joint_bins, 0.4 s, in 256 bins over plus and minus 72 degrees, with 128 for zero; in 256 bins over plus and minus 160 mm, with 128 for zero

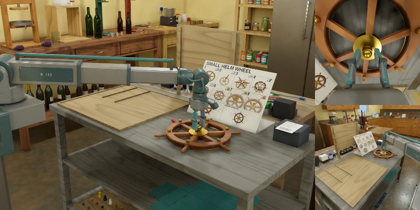R joints 41 86 185 185 0 -86 -127, 679 -539 56, 0 0 -100, -100 6 0, 37. Torso joints 606. Camera -557 -1486 703, 67 66 -33, 70 -72 0

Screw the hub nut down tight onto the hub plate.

128 128 128 128 128 128 96 45 128
